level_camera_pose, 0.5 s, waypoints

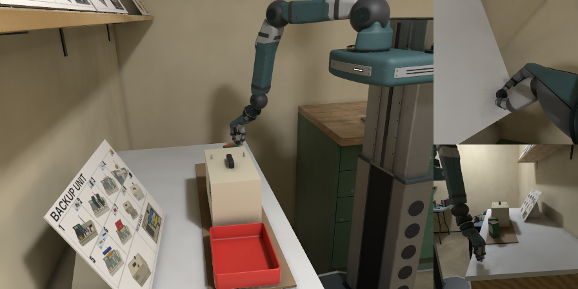R 74 556 1537, 2 100 2, -72 0 69, 10, tips 16 29 124, 16 63 126, 6 45 62. Camera 587, -2 35 94, 100 5 0
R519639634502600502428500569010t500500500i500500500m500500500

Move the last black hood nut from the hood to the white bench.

R519643634502600503428500569000t502514496i501484495
